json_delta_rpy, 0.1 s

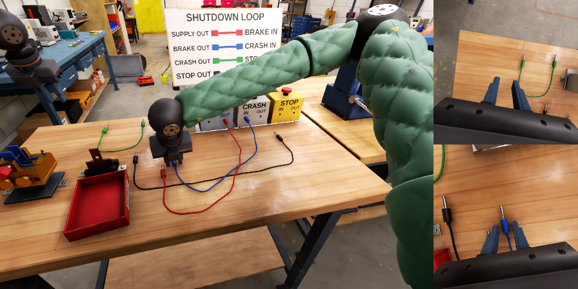R 656 -48 16, 34 -1 -94, -1 -100 1, 28. L 879 272 181, 32 -6 -95, -17 -98 0, 27. Camera 147 -25 441, 77 -25 -59, -31 -95 0

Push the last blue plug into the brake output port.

{"right": {"position": {"x": -0.2, "y": 0.2, "z": -0.3}, "rotation": {"roll": 0.2, "pitch": -0.1, "yaw": 0.0}, "grip": 0.00}}
